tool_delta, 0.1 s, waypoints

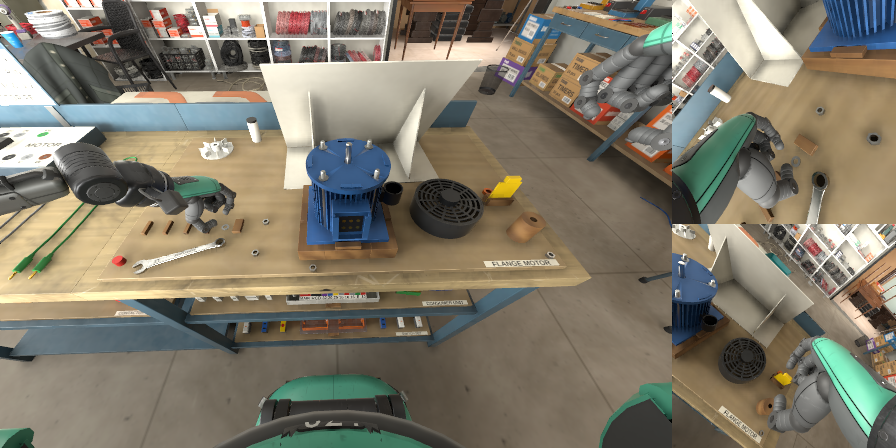R 317 136 249, 0 100 1, -20 -1 98, 24, tips 16 20 106, 17 74 107, 7 43 74, -10 40 66, -21 39 60. L -251 379 316, 0 100 -1, -42 -1 -91, 11, tips 17 -28 107, 18 -66 108, 6 -43 74, -10 -41 66, -22 -39 59. Base. Head -2 43. Camera 412, 0 78 63, 100 0 0

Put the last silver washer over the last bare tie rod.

R500500500500501499499t500500500i499500500m500500500r500500499l500500499 L498500523500500500501t500500500i500500500m500500500r500500500l500500500 B500500500
